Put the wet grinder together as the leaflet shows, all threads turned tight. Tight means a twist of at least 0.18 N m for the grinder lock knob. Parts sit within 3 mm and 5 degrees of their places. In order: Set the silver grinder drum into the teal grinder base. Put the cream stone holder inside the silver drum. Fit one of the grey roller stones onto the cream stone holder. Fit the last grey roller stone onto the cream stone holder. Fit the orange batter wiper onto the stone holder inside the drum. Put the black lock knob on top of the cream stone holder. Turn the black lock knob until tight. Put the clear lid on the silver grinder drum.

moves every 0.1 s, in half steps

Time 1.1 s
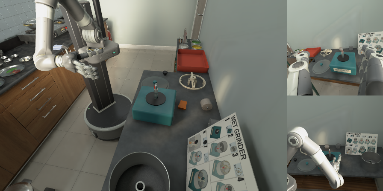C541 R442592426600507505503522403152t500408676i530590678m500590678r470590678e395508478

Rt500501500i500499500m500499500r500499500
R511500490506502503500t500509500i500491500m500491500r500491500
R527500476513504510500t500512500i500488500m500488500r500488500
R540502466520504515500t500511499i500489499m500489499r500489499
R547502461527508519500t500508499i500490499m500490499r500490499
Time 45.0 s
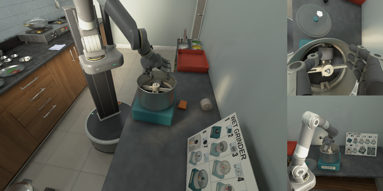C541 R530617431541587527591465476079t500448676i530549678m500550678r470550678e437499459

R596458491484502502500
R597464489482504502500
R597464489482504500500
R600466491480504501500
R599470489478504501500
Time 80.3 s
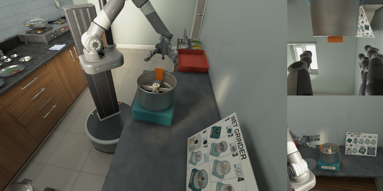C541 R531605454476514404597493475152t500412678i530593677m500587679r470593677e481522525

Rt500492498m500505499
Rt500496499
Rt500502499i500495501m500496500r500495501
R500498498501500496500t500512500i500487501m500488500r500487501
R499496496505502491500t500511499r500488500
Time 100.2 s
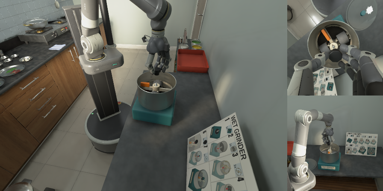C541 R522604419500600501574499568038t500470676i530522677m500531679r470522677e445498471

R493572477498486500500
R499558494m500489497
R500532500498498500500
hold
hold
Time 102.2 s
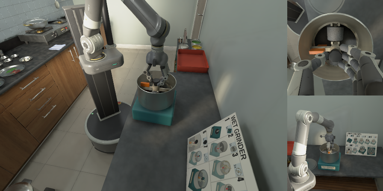C541 R522619418500600500592500462038t500469676i530523677m500530679r470522677e454501470

R500500500500600500500
R500500502500600500500
R500502502500598500500e514502516
R500500502500600500500
R500500502500598500500t500506498i500501500m500491498r500501500
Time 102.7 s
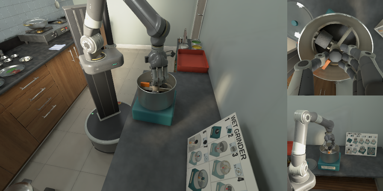C541 R522619418500600500520500402038t500470676i530523677m500531679r470522677e457501474

R500502500500598500500
R500500500500600500500m500491498
R500500500500600500500t500507498m500489497
R500500500500600500500t500509498i500499500r500499500
R502500500500604500500m500488497
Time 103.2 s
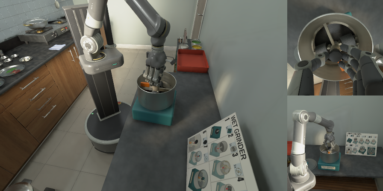C541 R523619418500600500430500428038t500470676i530523677m500531679r470522677e459502477

R500500500500604500500t500509497i500498500r500498500
R500500500500604500500i500499500m500490498r500499500e517506524
R500500500500604500500
R500500500500604500500t500507498i500501500r500501500
R500500500500604500500
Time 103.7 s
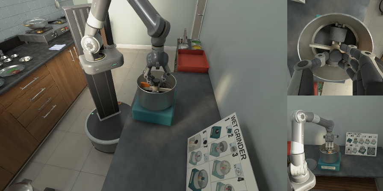C541 R523619418500600500402500521038t500470676i530522677m500531679r470521677e464504483

R500500500500586500500
R500500500498546500500m500489497
hold
R500500502
Rt500508498i500499500m500488497r500499500
Rt500505499m500493499
Rt500501500i500499500m500499500r500499500
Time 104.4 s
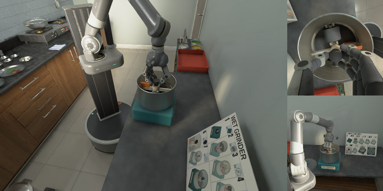C541 R523619418500600500413500549039t500469676i530522677m500531679r470521677e467505486

Rt500499500i500502500m500501500r500502500
Rt500497500i500504500m500503500r500504500
Rt500496500i500505500m500504500r500505500
Rt500494499i500509500m500506499r500510500
Rt500496500i500508501m500502499r500509501
Ri500507501m500500499r500507501
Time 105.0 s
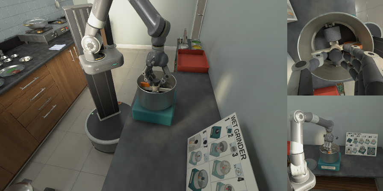C541 R523619418500600500413500549050t500464676i530531678m500536678r470532677e466505486

Rr500504501
hold
R500500498500484500500m500499500
R500500498502444500500
R500500500502412500500
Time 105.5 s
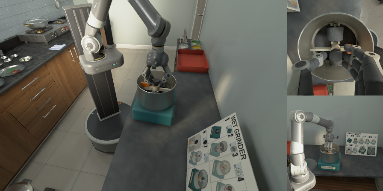C541 R523619418500600500402500522049t500463676i530534678m500535678r470534678e465504484

R498500500500400500500
R498500500500400500500
R500500500500400500500
R500500498500398500500
R500498500500400500500
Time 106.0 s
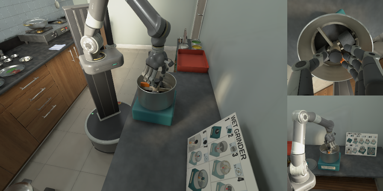C541 R523619418500600500427499431049t500463676i530534678m500535678r470534678e461502478

R500498500500400500500
R500500500502400500500
R500502500502400500500
R498500498500398500500
R498498500500398500500
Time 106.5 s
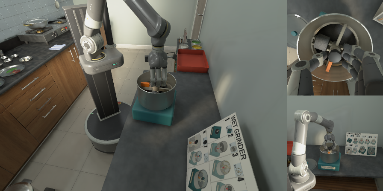C541 R523619418500600500517500402049t500463676i530534678m500535678r470534678e457502474

R500498500500400500500
R500500500500400500500
R500500500500400500500
R500500500502400500500e497500492
R500500498500400500500
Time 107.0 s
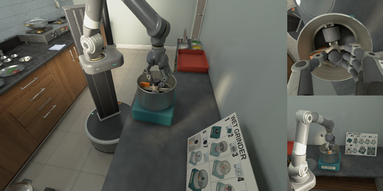C541 R523619418500600500591500459049t500463676i530534678m500535678r470534678e455501471

R500502498500400500500
R498500498500400502500
R498500500500398500500
R500500500500398500500
R500500500500400500500
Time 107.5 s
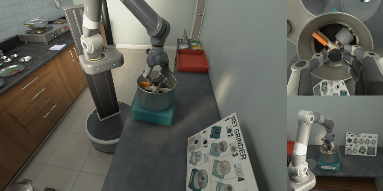C541 R523619418500600500585500553049t500463676i530534678m500535678r470534678e452501467

R500500498500400500500
R500500500500400500500
R500500500500400500500
R500500500500400500500
R500500498500398500500
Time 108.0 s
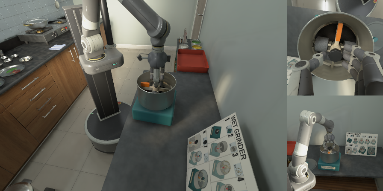C541 R523619418500600500503500600049t500463676i530534678m500535678r470534678e450501464

R498500498500414500500
R500500500500456500500
hold
hold
Rt500506500i500495500m500493500r500493500
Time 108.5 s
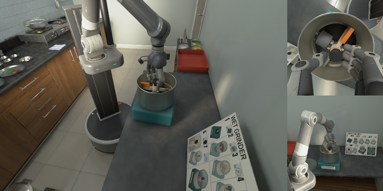C541 R523619418500600500473500596048t500463676i530534678m500535678r470534678e449501462

Rm500489500r500490500
Rt500506500i500495500m500495500r500495500
Rt500506500i500495500m500501500r500495500
Rt500501500i500495500m500502499
Rt500504499i500499500m500496499r500499500
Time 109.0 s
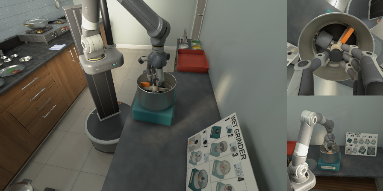C541 R523619417500600500474500596041t500469676i530526678m500533678r470525678e449501462

R498500500t500513495i500495498m500488497r500495498
Rt500522492i500491497m500483496r500490497
R498500500500516500500t500524490i500490496m500483495r500489496
R498498500500556500500t500523492i500492498m500482496
R498498502500588500500t500521492i500496499r500496499
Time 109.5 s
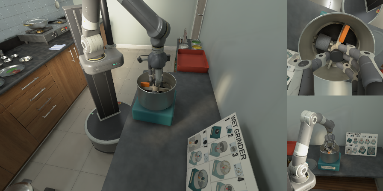C541 R523619417500600500502500600037t500473675i530516674m500533678r470514674e449501462

R499498504500600500500t500518494i500500501r500499501e513498519
R501498506500602500500t500516495i500502501m500483496r500501501
R501498506498602500500t500514496i500503501m500484497r500502501
R503498504498602500500t500513496i500503501m500486497r500503501
R503500504500602500500t500511496i500503501m500487497r500503501
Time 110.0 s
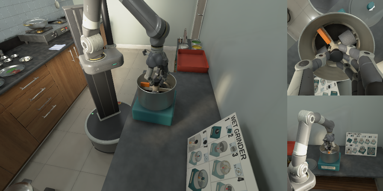C541 R522619417500600500584500554037t500472676i530518676m500533679r470516676e452501466

R504500503500602500500t500510497i500503501m500486497r500503501
R504500501498602500500
R504500501498604500500
R504500501500602500500
R506500499500602500500t500512496
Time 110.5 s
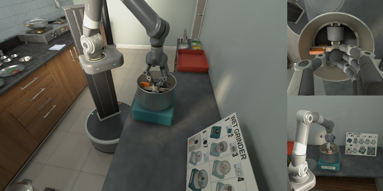C541 R522619418500600500592500460037t500471676i530520676m500532679r470518676e454501470

R506500499500602500500
R504500499500602500500
R504500497500602500500t500514496
R504500497498602500500e515504520
R504500497498602500500
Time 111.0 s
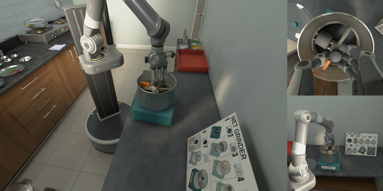C541 R522619418499600500518500402037t500471676i530521676m500531679r470518676e457501473

R504500497500602500500
R503500496500602498500
R503500496498602500500
R501500496498602500500
R501500494500604500500
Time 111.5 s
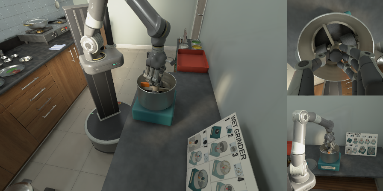C541 R523619418500600500428500431037t500471676i530521676m500532679r470518676e460502478

R499500494500602500500
R499500494498602500500
R499500494498602500500
R497500496500602500500e522508525
R497500496500602500500t500512496m500488497
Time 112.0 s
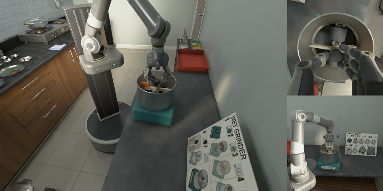C541 R523619418500600501402500521037t500471676i530521676m500532679r470518676e465504483

R497500496498586500500
R497500496498546500500
R498500498500514500500
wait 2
Rt500507498m500492498
Rt500501500m500499500
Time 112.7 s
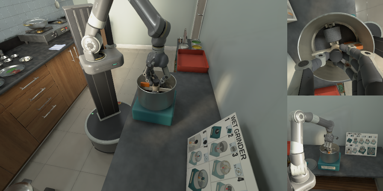C541 R523619418500600500413500550038t500471676i530521676m500532679r470518676e467505485

R496500499t500499500i500501500m500501500r500501500
Rt500497500i500503500m500502500r500503500
R498500498t500497500i500505500m500504500r500505500
Rt500494500i500509501m500506500r500510501
Rt500494499i500510501m500503499r500512501
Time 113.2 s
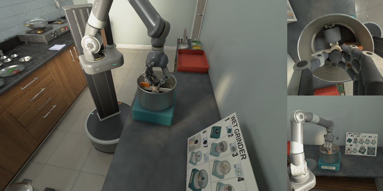C541 R523619417500600500413500550048t500466676i530527677m500537679r470525677e467505485

Rt500496499i500508501m500499499r500511501
Rt500498500i500505501r500507501
Ri500503501r500504501
R500500500500484500500m500498500
R500500500500444500500
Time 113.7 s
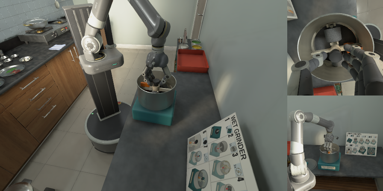C541 R523619418500600500408500539049t500463676i530534678m500535678r470534678e467505485

R500500500500410500500i500501500
R500500500500400500500
R500500500500400500500
R500498500500400500500
R498498500500400500500
